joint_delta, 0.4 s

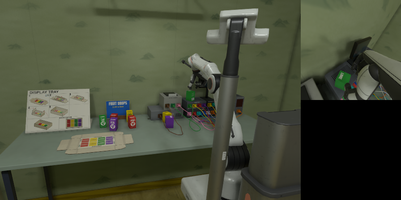R joints 8 29 54 -45 75 47, 816 -160 1072, 29 13 -95, 42 -91 0, 36, tips 21 27 164, 21 106 166, 9 62 105, -14 57 93, -31 55 85. Torso joints 344. Base. Camera -556 524 1391, 94 -22 -27, -22 -97 1

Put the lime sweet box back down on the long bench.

R491536450476541471501t500500500i500500500m500500500r500499500l500500500 B500500500
